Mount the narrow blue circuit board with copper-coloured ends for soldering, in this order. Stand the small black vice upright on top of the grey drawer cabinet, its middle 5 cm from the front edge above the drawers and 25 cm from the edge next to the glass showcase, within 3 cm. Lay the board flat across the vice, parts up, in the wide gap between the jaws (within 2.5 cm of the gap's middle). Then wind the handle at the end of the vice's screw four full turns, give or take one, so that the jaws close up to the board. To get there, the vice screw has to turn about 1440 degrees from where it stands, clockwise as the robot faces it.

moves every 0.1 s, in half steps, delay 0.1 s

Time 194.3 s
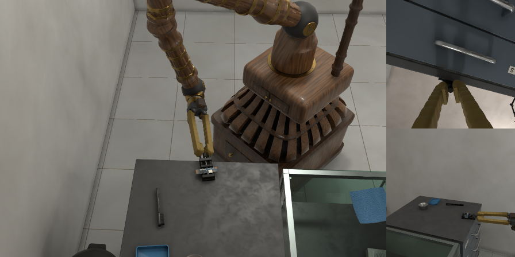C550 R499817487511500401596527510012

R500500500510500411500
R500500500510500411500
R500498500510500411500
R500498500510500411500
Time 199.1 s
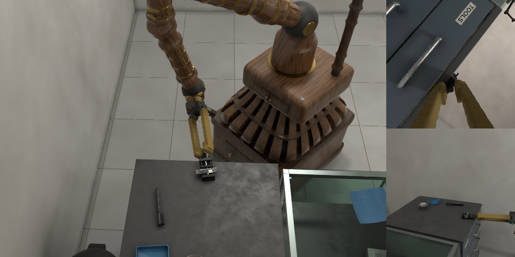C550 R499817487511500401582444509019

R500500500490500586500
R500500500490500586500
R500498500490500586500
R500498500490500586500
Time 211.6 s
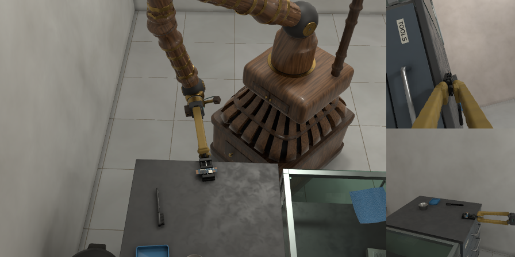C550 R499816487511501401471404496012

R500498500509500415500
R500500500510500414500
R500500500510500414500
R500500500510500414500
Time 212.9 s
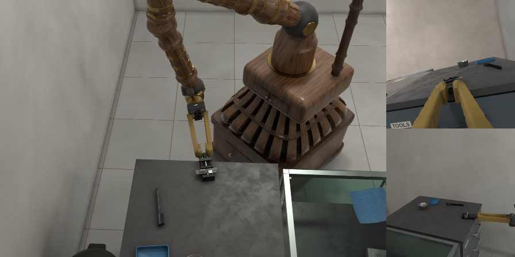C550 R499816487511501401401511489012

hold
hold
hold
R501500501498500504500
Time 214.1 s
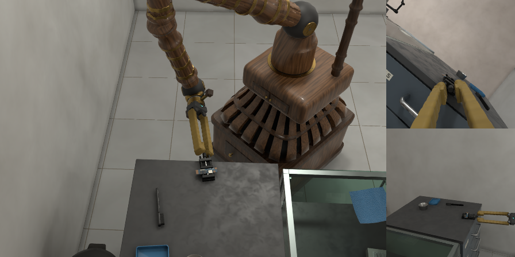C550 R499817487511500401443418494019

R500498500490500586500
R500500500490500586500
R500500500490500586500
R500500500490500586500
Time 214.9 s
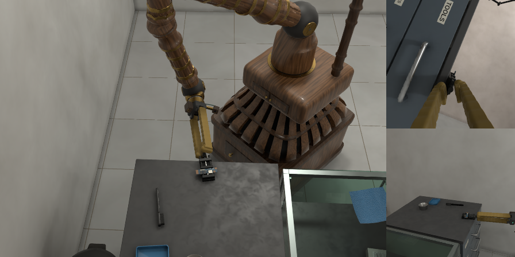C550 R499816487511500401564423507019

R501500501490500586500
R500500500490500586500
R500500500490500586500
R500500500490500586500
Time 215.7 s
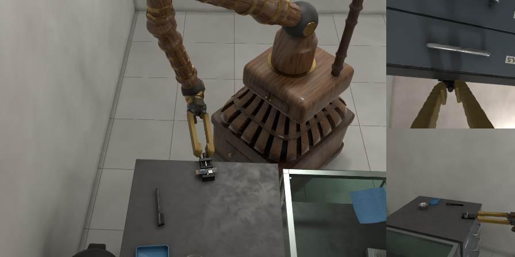C550 R499816487511500401590542510019

R500500500490500586500
R500498500490502586500
R500498500490502586500
R500500500490500586500
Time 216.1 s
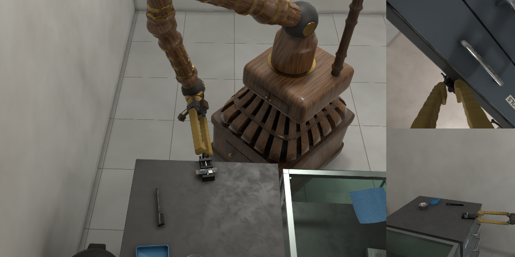C550 R499816487510500401546589505019

R500500500490498577500
R500500500494500546500
hold
R500498500500500503500
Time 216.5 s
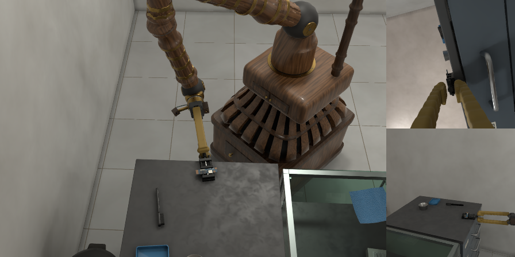C550 R499817487511500401510599501019

hold
R500500500500500500491
hold
hold
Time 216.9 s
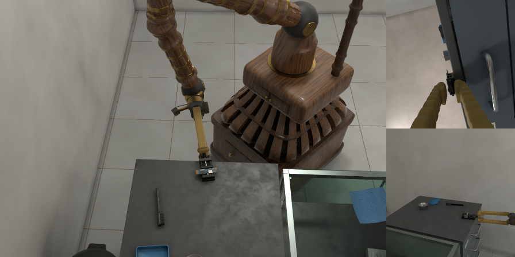C550 R499817487511500401510599501019

hold
hold
hold
hold
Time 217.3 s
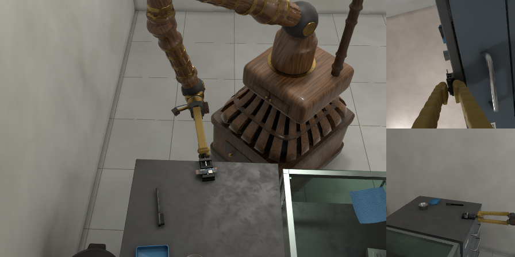C550 R499816487511500401510599501012

hold
R500500500500500492500
R500500500504500461500
R500500500508500430500
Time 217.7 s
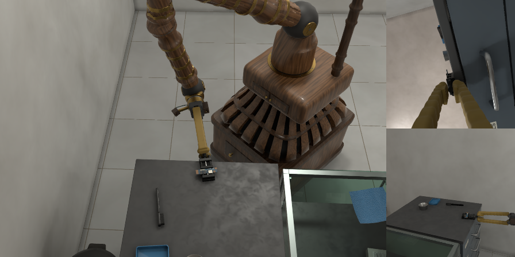C550 R499816487511500401523597502011

R500500500510500417500
R500498500510500414500
R500498500510500414500
R501500501510500414500
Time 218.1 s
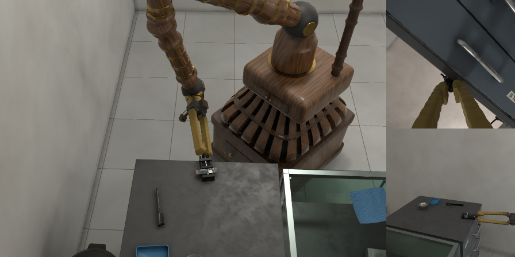C550 R499816487511500401576564508011

R501500501510500414500
R500498500510500414500
R500498500510500414500
R500500500510500414500
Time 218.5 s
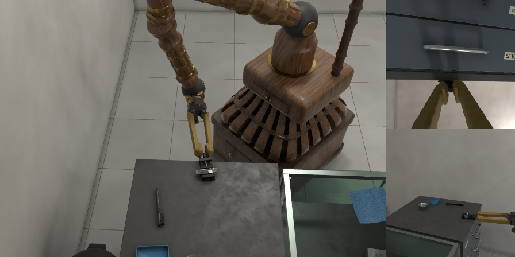C550 R499816487511500401599504511011

R500500500510500414500
R500498500510500414500
R500498500510500414500
R500500500509498413500
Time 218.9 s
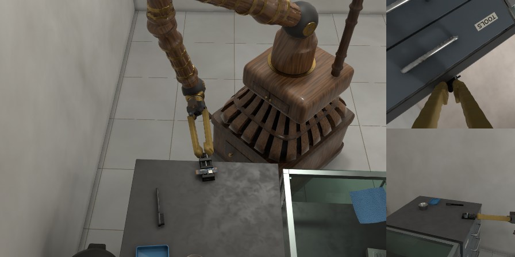C550 R499816487510500401581442508011

R500500500509498413500
R500498500510500414500
R500500500510500414500
R500500500510500414500
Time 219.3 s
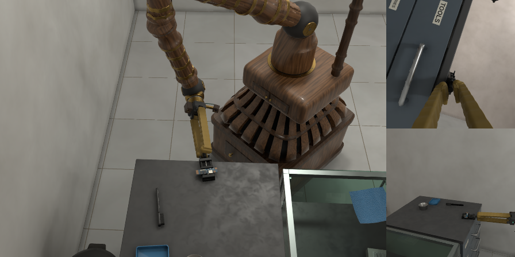C550 R499816487511500401529404503011

R500500500510500414500
R500500500510500414500
R500500500510500414500
R500500500510500414500
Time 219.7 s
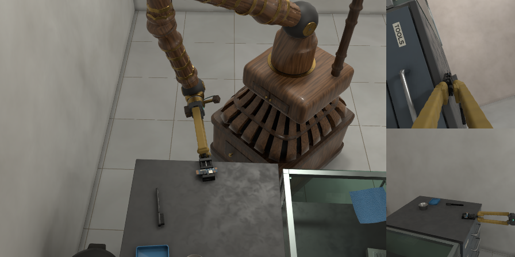C550 R499816487511500401465406496011

R500500500510500414500
R500500500510500414500
R500500500510500414500
R500500500510500414500
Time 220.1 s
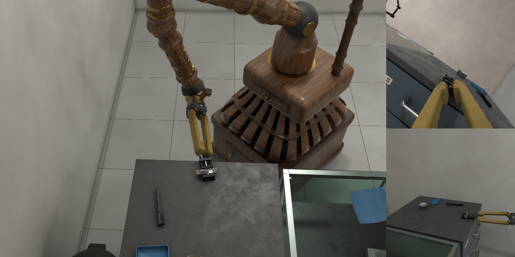C550 R499816487511500401416447491011

R500500500510500414500
R500500500510500414500
R500500500508500427500
R500500500504500461500
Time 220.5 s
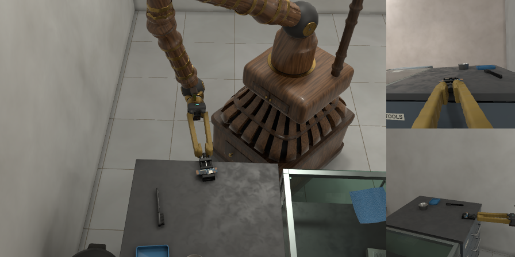C550 R499816487511500401401506489011

hold
hold
R500500500500500500507
hold
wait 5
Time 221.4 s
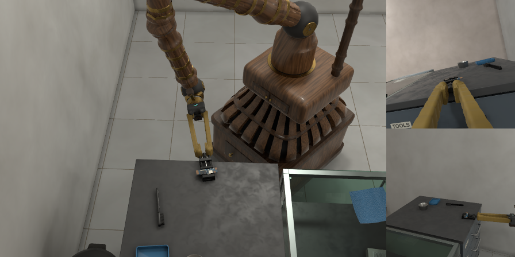C550 R499816487511500401401511489011

hold
R501500499500500503500
R501498499498500530500
R501498501493500563500
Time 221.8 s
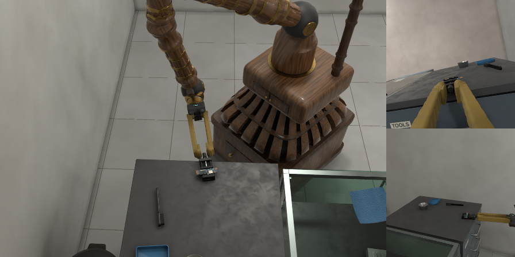C550 R499816487511500401401502489019

R501500501490500583500
R500500500490500586500
R500498500490500586500
R500498500490500586500
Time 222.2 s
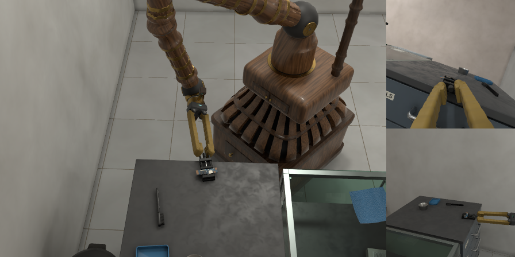C550 R499816487511500401419442491019

R500500500488500587500
R500500500488500587500
R500500500490500586500
R500498500490500586500
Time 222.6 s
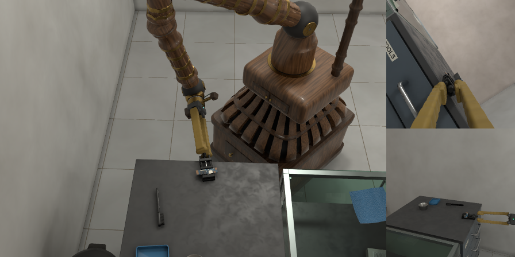C550 R499817487511500401471404497019

R500498500490500586500
R500500500490500586500
R500500500490500586500
R500500500490500586500
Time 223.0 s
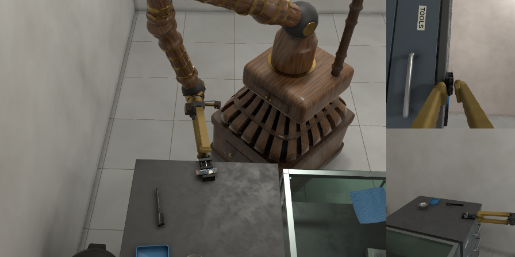C550 R499816487511500401535406504019

R500500500490500586500
R500500500490500586500
R500498500490500586500
R500498500491500587500
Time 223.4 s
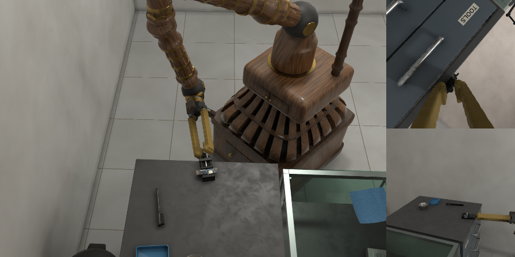C550 R499816487511500401585447509019

R501500501491500587500
R501500501490500586500
R500500500488500587500
R500498500488500587500
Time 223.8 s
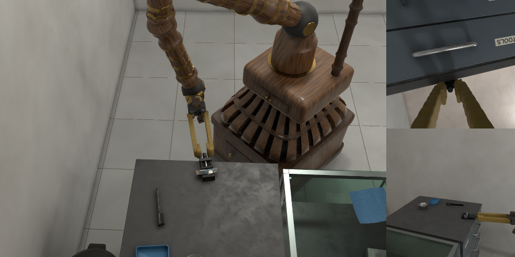C550 R499816487511500401599511511019

R500498500490500586500
R500500500490500586500
R500500500490500586500
R500500500490500586500
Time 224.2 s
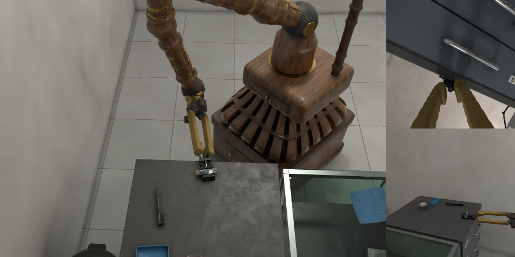C550 R499816487511500401571569508019

R500500500490500586500
R500498500490500586500
R500498500488500587500
R500500500488500587500
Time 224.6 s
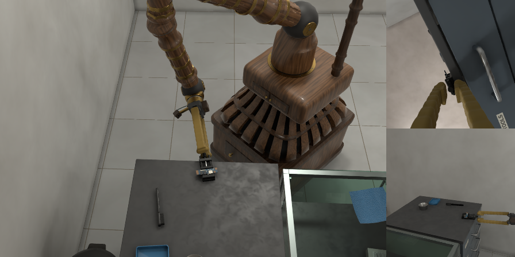C550 R499816487511500401514599502019

R500500500490500586500
R500500500490500586500
R500498500490500586500
R500498500488500587500
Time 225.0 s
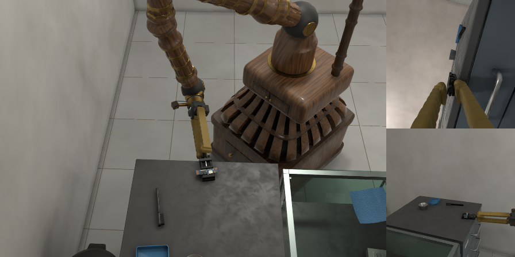C550 R499816487511501401451587495019

R500500500488500584500
R500500500492500556500
R500500500496500523500
hold
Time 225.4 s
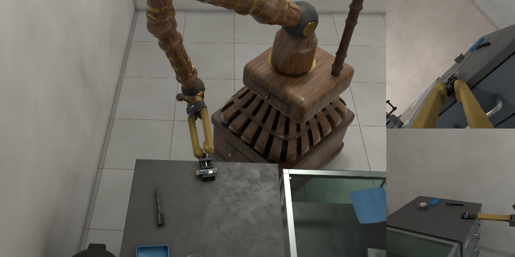C550 R499816487511500401420559491019

hold
R500498500501500499491
hold
R501500501500500500500
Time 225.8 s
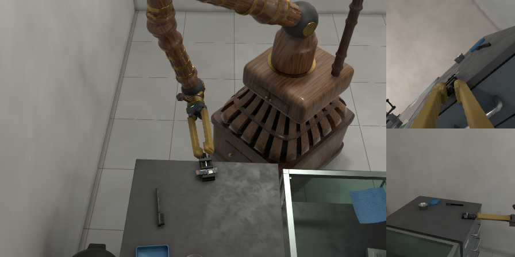C550 R499816487511500401420559491019

hold
hold
hold
R500498500500500497500
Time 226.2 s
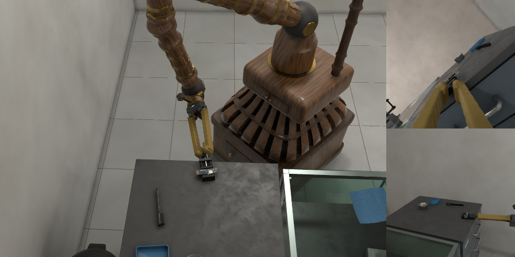C550 R499817487511500401420559491011

R500498500502500470500
R500498500507500437500
R500500500510500420500
R500500500512500416500
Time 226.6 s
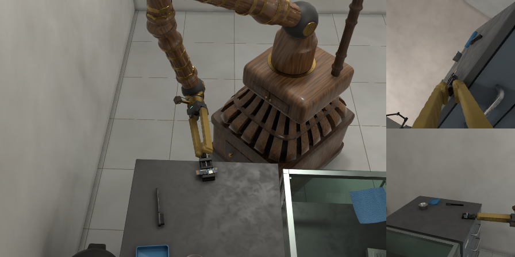C550 R499816487511500401449586494011

R500500500510500414500
R500498500510500414500
R500498500510500414500
R500500500510500414500
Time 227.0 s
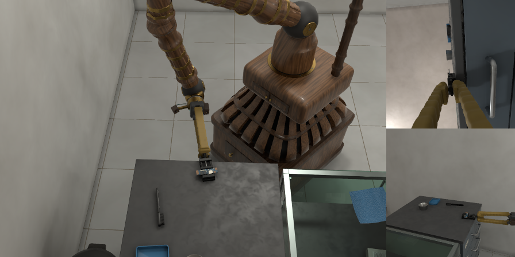C550 R499816487511500401511599501011

R500500500510500414500
R500500500510500414500
R500500500510500414500
R500500500510500414500
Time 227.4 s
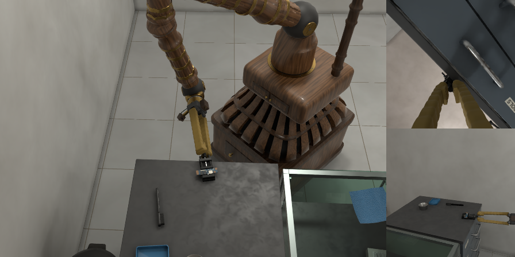C550 R499816487511500401569572507011

R500500500510500414500
R500500500510500414500
R500500500510498414500
R501500499510498414500
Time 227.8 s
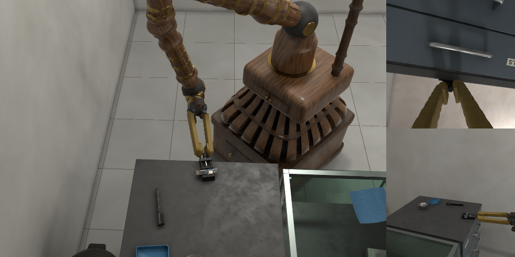C550 R499816487511500401598515511011

R501500499510500414500
R500500500510500414500
R500500500510500414500
R500500500512500416500
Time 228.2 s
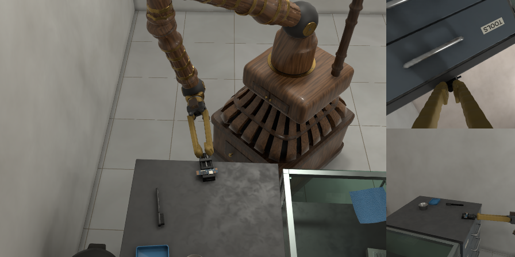C550 R499816487511500401587452509011

R500500500512500416500
R500500500510500414500
R500500500509500413500
R500500500510498414500
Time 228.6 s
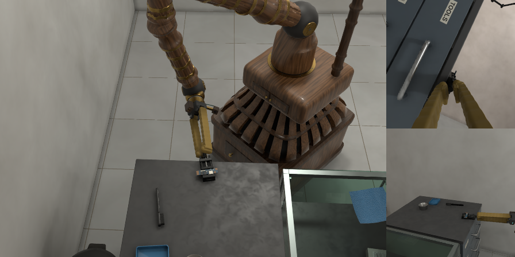C550 R499816487510500401540408504011

R500500500510498414500
R500500500510500414500
R500500500510500414500
R500500500510500414500
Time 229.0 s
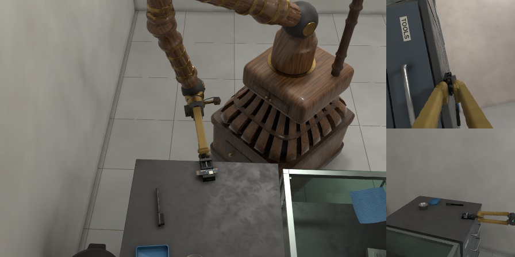C550 R499816487511500401476403497011

R500498500510500414500
R500498500510500414500
R500500500510500414500
R500500500507500437500
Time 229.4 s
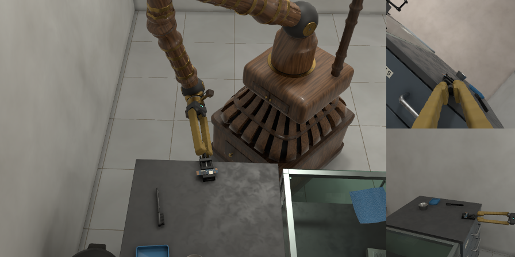C550 R499817487511500401422438491011

R500498500504502472500
hold
R501498501500500500500
hold
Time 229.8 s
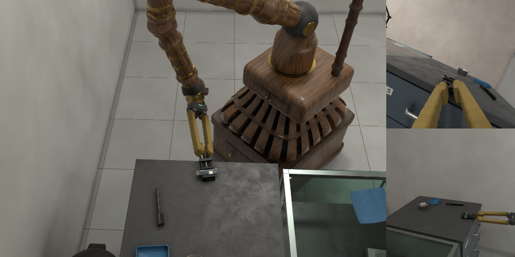C550 R499816487511500401415448491011

R500500500499500501515
hold
hold
hold
hold
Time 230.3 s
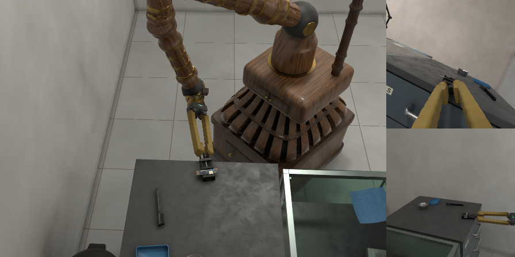C550 R499817487511500401415448491011

hold
hold
hold
hold
